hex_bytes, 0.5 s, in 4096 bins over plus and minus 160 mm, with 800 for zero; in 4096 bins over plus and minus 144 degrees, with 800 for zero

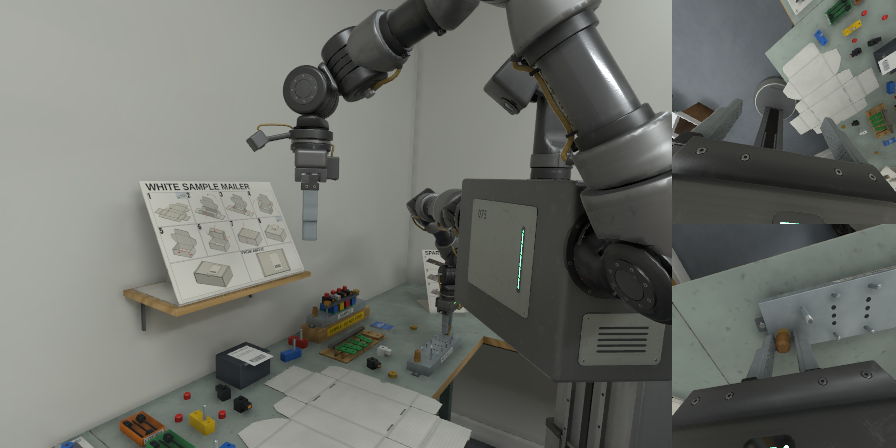R 430 553 1406, -1 100 1, -58 0 -81, 28. L -41 83 630, 0 100 0, -8 0 100, 110. Camera 605, 0 12 99, 100 -3 0

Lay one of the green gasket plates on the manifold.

7FD801737800800800C13800800800800800800000
